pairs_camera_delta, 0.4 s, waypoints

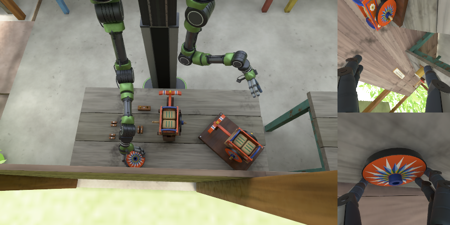R -219 302 1257, 35 72 60, 85 -51 12, 109, tips 0 -64 147, 12 70 146, -12 54 149. L 540 -121 1170, 42 91 -1, 56 -25 79, 126, tips 0 75 146, 12 -74 146, -12 -74 146. Base. Camera 1302, -2 -35 -94

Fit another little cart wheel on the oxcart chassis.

R: position x=+3 y=-41 z=-36 rotation rx=+8.5 ry=+16.0 rz=+3.1 grip=-16 thumb thumb_x=+0 thumb_y=+13 thumb_z=+2 index index_x=+0 index_y=-21 index_z=+4 middle middle_x=+0 middle_y=-2 middle_z=+0 | L: position x=+0 y=+0 z=+0 thumb thumb_x=+0 thumb_y=+1 thumb_z=+0 index index_x=+0 index_y=+0 index_z=+0 middle middle_x=+0 middle_y=+1 middle_z=+0 | base forward=+0 left=+0 turn_left=+0.0
